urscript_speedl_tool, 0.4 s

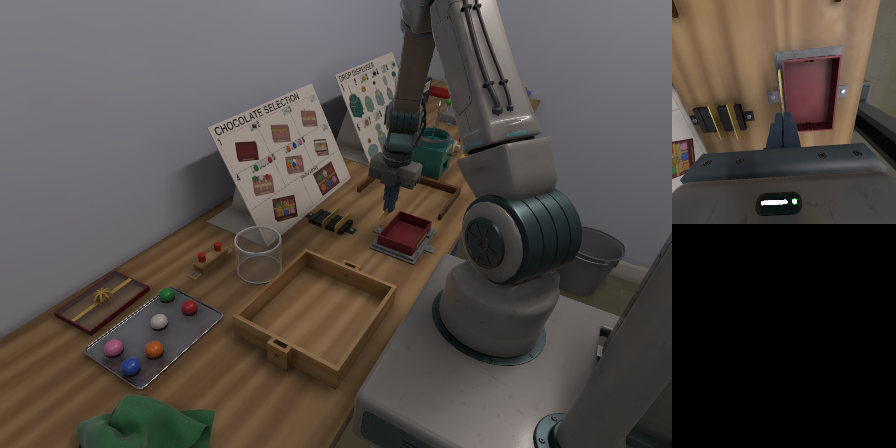R 160 545 887, -1 100 0, 87 1 -50, 1. Base. Camera 636, 3 56 83, 100 -6 0

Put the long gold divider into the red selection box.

speedl(in_tool([0.019, 0.101, 0.028, 0.00, 0.00, 0.00]), a=5)
rq_move(255)
set_base([0.000, 0.000, 0.000])
